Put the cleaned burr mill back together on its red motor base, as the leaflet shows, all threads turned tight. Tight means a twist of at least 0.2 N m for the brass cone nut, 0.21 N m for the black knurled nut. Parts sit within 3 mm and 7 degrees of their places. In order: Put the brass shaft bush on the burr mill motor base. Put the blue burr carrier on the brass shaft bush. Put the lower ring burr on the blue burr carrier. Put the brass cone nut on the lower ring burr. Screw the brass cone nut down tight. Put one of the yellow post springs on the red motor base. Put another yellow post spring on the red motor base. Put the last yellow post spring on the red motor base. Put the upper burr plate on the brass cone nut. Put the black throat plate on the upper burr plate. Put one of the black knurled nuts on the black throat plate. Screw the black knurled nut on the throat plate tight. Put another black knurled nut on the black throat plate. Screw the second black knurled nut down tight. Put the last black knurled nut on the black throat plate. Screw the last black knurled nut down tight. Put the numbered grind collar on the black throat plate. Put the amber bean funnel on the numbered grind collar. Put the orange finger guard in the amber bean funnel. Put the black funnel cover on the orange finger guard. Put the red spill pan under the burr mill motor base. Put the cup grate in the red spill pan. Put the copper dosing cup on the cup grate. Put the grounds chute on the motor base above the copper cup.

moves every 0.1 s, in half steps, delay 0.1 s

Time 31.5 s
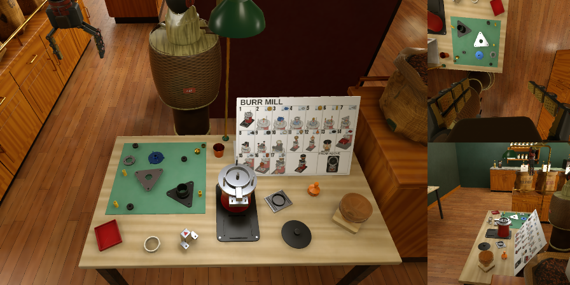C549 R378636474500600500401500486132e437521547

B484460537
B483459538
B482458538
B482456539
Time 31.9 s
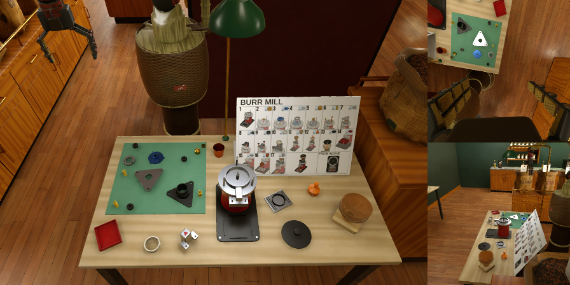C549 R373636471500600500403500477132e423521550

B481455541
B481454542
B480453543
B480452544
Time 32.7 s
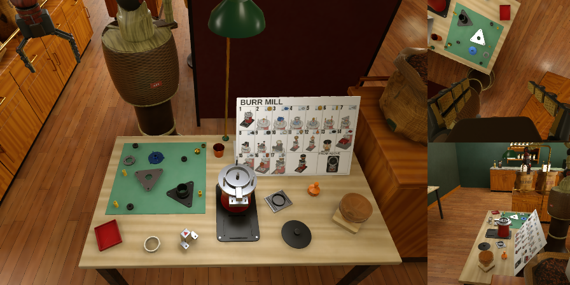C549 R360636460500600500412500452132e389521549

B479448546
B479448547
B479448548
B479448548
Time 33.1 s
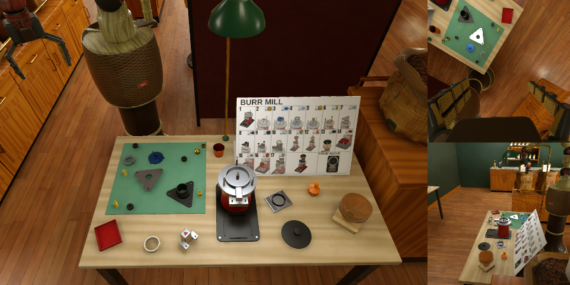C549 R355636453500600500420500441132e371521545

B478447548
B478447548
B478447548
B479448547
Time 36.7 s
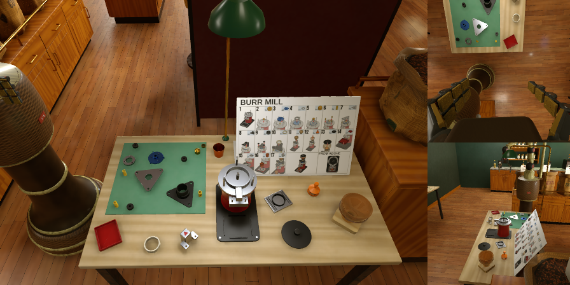C549 R349636394500600500504500400132e281521460

B497492508
B498494505
B498496503
hold
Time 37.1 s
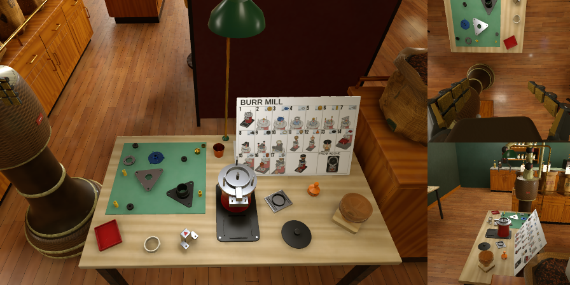C549 R349636393500600500506500400132e280521457

B499499502
B499497503
B498495504
B497494506
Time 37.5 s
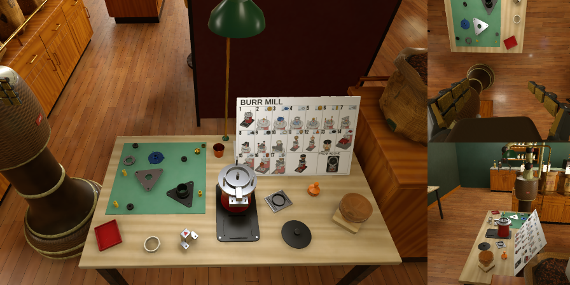C549 R349636393500600500507500400132e280521456

R497498500 B496492508
B495489510
B494487512
B494485513
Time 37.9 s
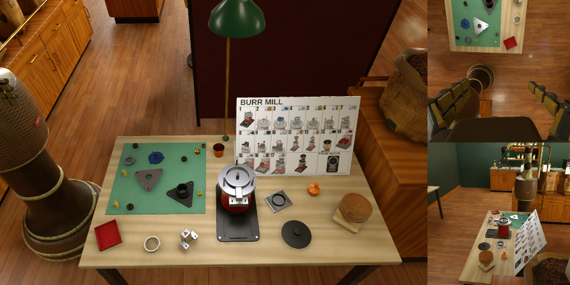C549 R350636391500600500509500400132e279521453

B493483515
B492481518
B491479520
B490477521
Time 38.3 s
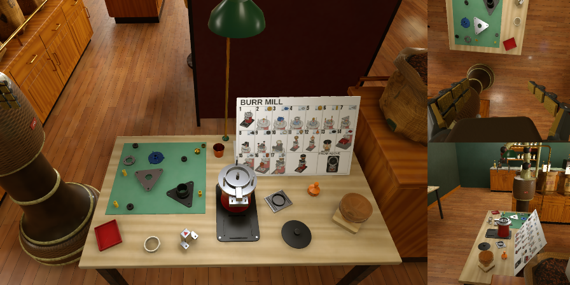C549 R351636389500600500513500401132e278521447

B489475522
B488473524
B487471526
B487470528
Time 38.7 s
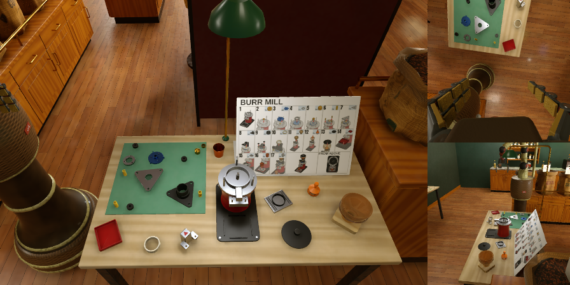C549 R353636385500600500519500402132e276521439

B486468529
B486466531
B485464532
B484463534
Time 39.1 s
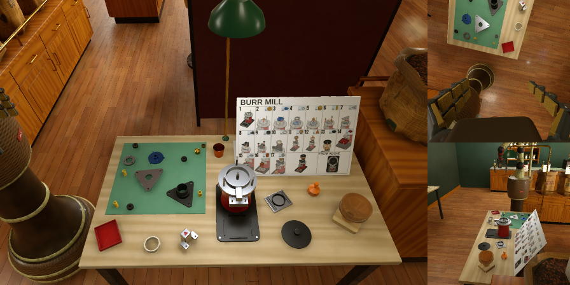C549 R356636380500600500528500404132e275521427

B484462535
B484460536
B483459537
B482458539
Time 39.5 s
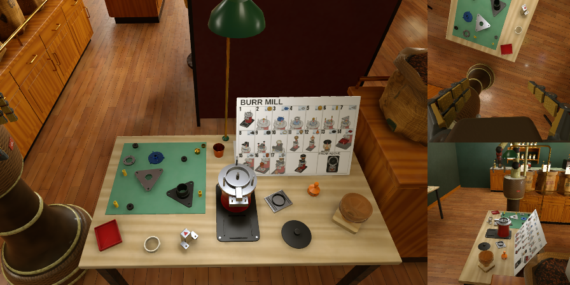C549 R360636375500600500538500408132e275521414

B481456540
B481455541
B481454542
B481453543
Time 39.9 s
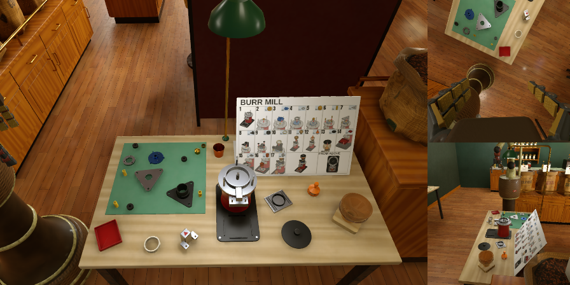C549 R366636370500600500549500413132e276521398

B480452544
B480451544
B480450545
B479449545
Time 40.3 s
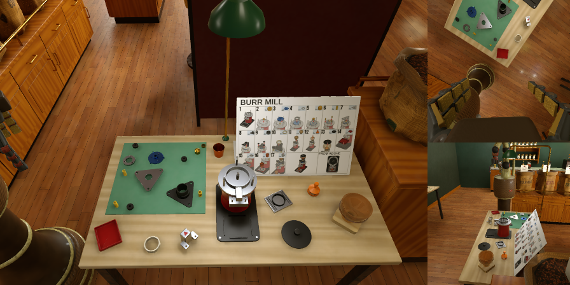C549 R372636365500600500560500420132e280521381

B479449546
B479449547
B479448547
B479448547
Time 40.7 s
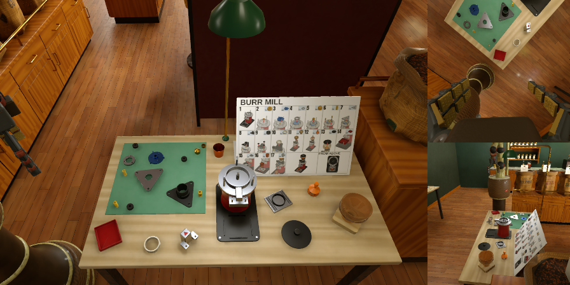C549 R380636361500600500570500429132e286521364

B479448548
B478447548
B478447548
B478447547
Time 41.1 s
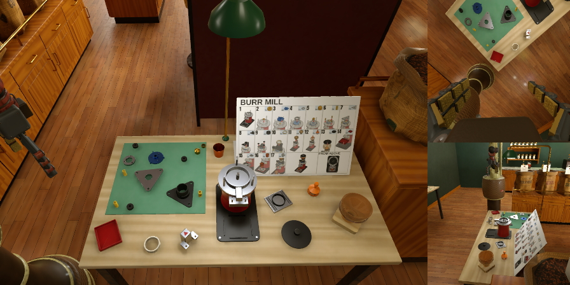C549 R388636358500600500579500439132e294521348

B479448547
B479448547
B479448547
B479448547
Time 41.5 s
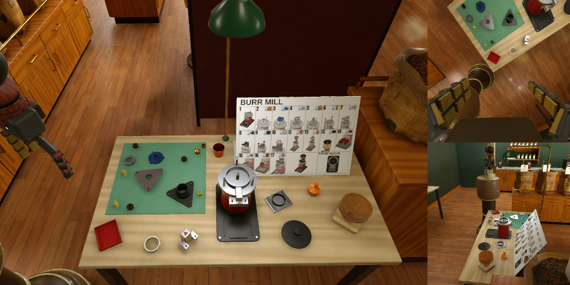C549 R397636355500600500587500451132e305521332

B479448547
B479449546
B479450545
B480451545
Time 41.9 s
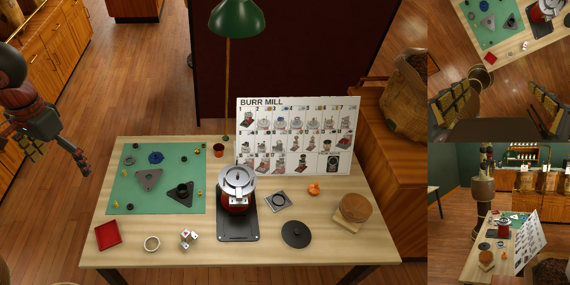C549 R406636354500600500593500463132e318521319

B480452544
B480452543
B481453542
B482454542
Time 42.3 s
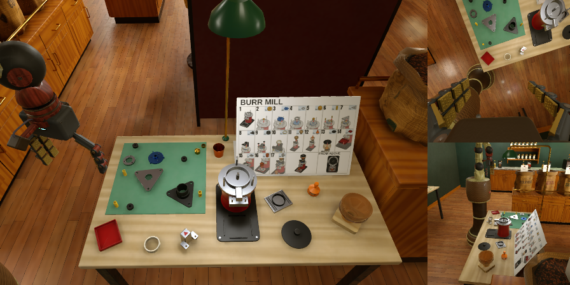C549 R413636354500600500597500474132e332521308

B482456541
B482457539
B482458538
B483459537
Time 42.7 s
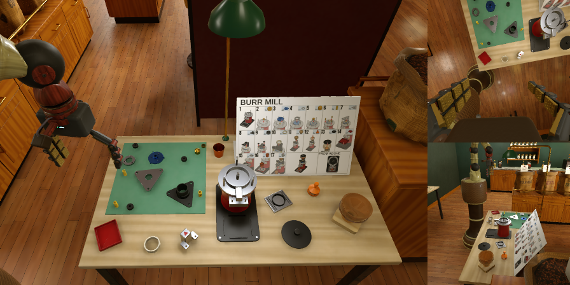C549 R420636356500600500599500486132e345521300

B483461536
B484462534
B485463533
B485465532
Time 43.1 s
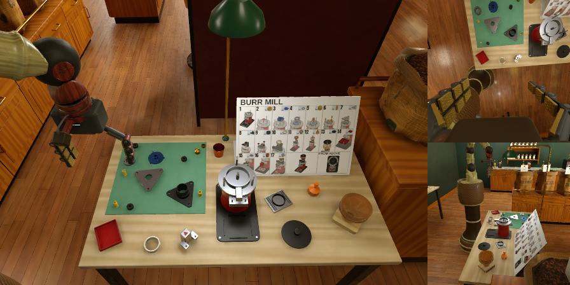C549 R427636357500600500600500497132e358521294

B486467530
B487469528
B487471527
B488472526
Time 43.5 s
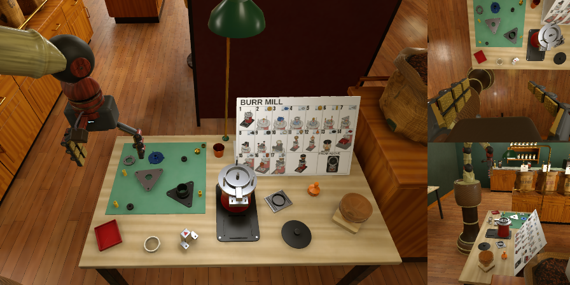C549 R433636359500600500600500507132e370521290

B489474524
B490476522
B490478520
B491480519
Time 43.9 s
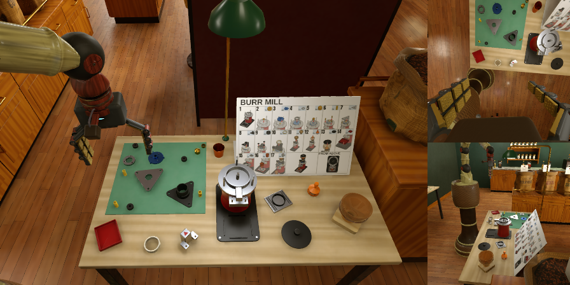C549 R437636362500600500599500514132e379521288

B492482517
B493483515
B494485513
B495488511
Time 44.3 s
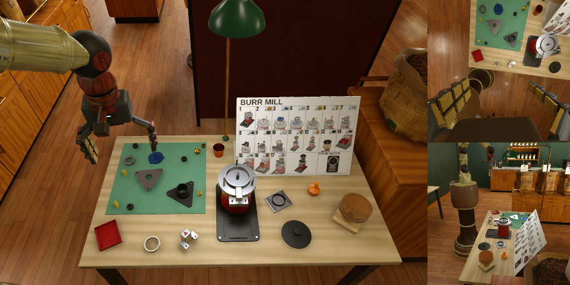C549 R440636363500600500598500519132e385521286

B495491509
B496492507
B497494505
B498496503
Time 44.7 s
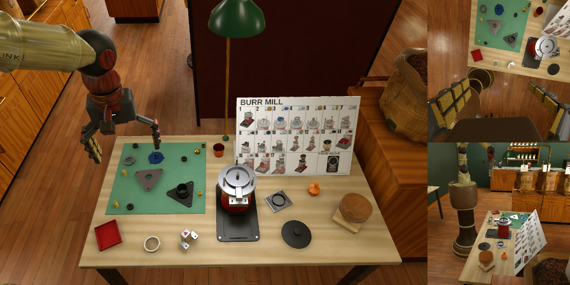C549 R441636364500600500597500522132e389521285

hold
hold
hold
hold
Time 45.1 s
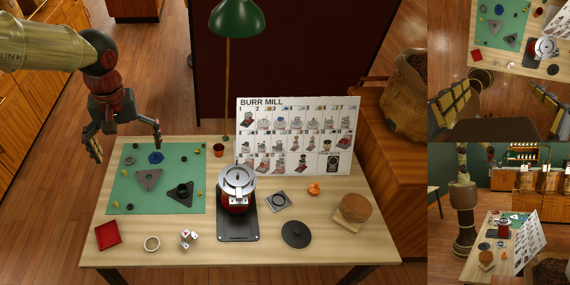C549 R442636364500600500597500523132e390521285

R499500496
R499508496e504514505
R499518496e501526504
R497528497e501534504
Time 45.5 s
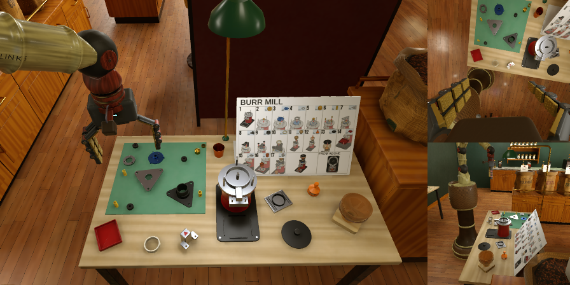C549 R442637364500600500597500523132e390522285

R499534498e502538506
R497542497e504542507
R497548497e504544507
R497544497e504544507
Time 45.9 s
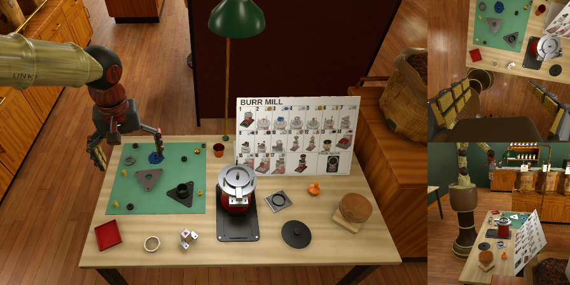C549 R442645364500600500597500523132e390529286

R499540496e502544506
R499536496e503544503
R497538497e501544504
R497538497e501544504
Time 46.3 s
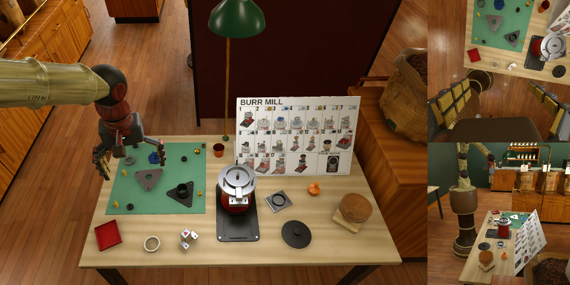C549 R442655364500600500597500523132e391538286

R497538497e501544504
R499538498e501544504
R499538498e501544504
R497540497e502544506
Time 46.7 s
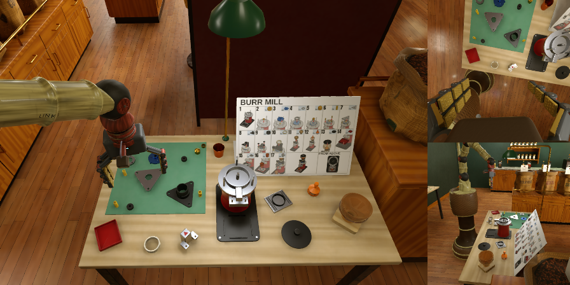C549 R442664364500600500597500523132e391547286

R499538496e501542504
R499536496e503542503
R497534497e503542503
R497538497e501542504
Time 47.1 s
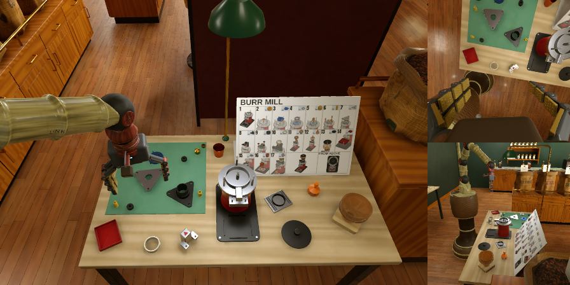C549 R442673364500600500597500523132e391556286

R499538498e501542504
R497540497e502542506
R497536497e501540504
R497532497e501540502
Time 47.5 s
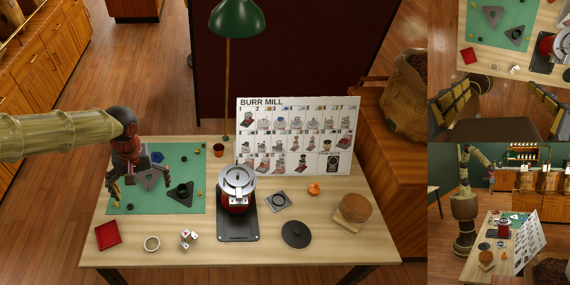C549 R442680364500600500597500523132e391565286

R500534497e503542503
R500536497e503542503
R497538497e502542506
R497536497e501540504
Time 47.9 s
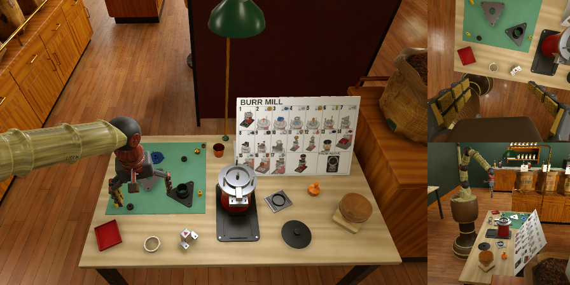C549 R442690364500600500597500523132e391573286

R497536497e501540504
R499534498e501540504
R499532498e501540504
R497528497e500538500
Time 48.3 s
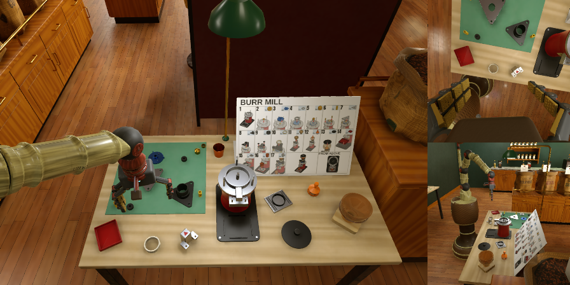C549 R442698364500600500597500523132e391582286

R497520497e499532498
R497508497e501520502
hold
hold
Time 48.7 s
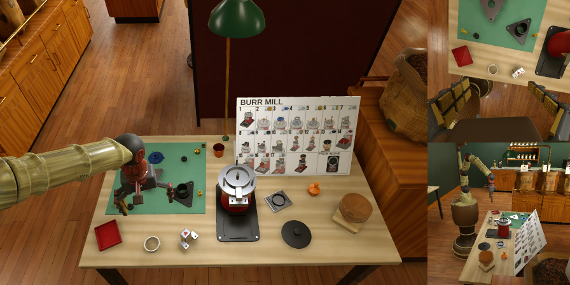C549 R442703364500600500597500523132e390588285

hold
hold
hold
B500498501
B501491504
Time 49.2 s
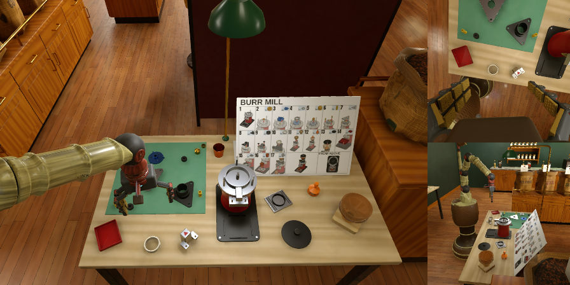C549 R442703364500600500597500523132e390588285

B502480509
R504500499 B503469515
B505460520
B506451524
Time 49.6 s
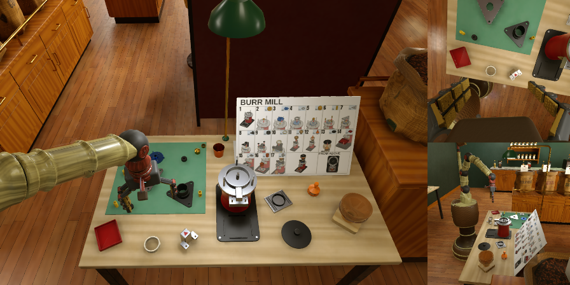C549 R445702368500600500597500525132e397588288

B507444527
B507439529
B508436531
B508435532
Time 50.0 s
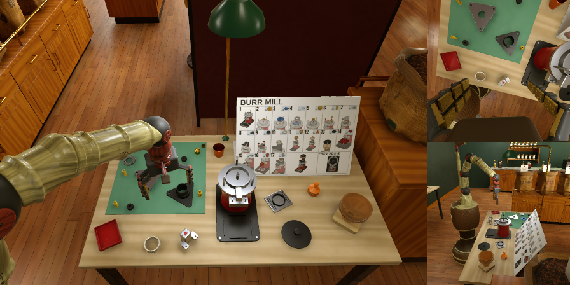C549 R458703381500600500595500533132e415588298

B508436531
B508438530
B507443527
R497496497 B506450524
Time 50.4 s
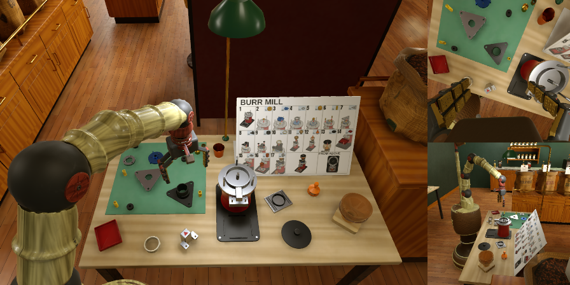C549 R472703399500600500591500541132e436588312

B505458520
B503468516
B502479510
B501490505
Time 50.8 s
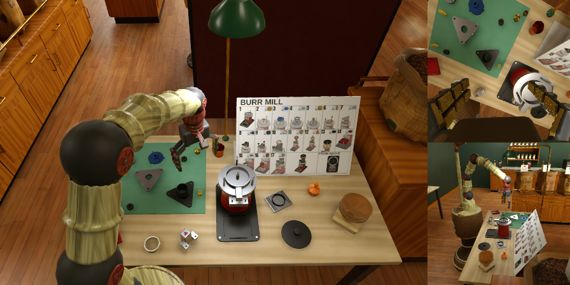C549 R480703411500600500588500547132e449588321

hold
hold
hold
hold
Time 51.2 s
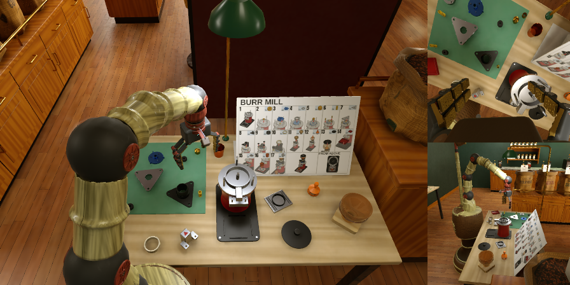C549 R480703412500600500588500547132e451588323

hold
hold
hold
R499502506500504500460
